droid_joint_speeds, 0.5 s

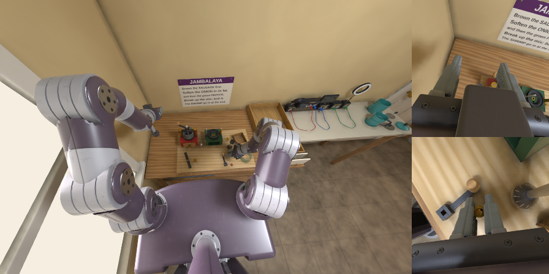R joints 24 64 53 58 81 32 11, 413 -215 915, 22 48 -85, 91 -41 0, 17. L joints 3 10 28 119 0 -32 0, 536 215 1297, 82 5 -57, 6 -100 0, 60. Torso joints 979. Base. Camera 11 -7 1840, 52 -5 -85, -10 -100 0

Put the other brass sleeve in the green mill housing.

[0.00, -0.13, 0.04, 0.09, 0.00, 0.00, -0.01, 0.93, 0.00, 0.00, 0.00, 0.00, 0.00, 0.00, 0.00, 0.36, 0.000, 0.000, 0.000, 0.000]
